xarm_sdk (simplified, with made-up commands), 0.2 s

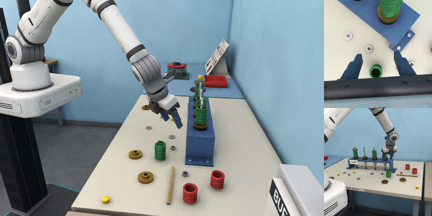R 698 -4 147, 26 39 -89, 84 -54 1, 64. Base. Camera 928 -724 507, -32 87 -38, 94 35 1
arm.set_servo_cartesian([697.8, -3.8, 147.2, 179.5, -27.6, 57.4])
arm.set_gripper_position(493)
base.move(0.0, 0.0, 0.0)

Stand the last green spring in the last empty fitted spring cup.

arm.set_servo_cartesian([670.4, -29.1, 119.5, 180.3, -29.7, 72.5])
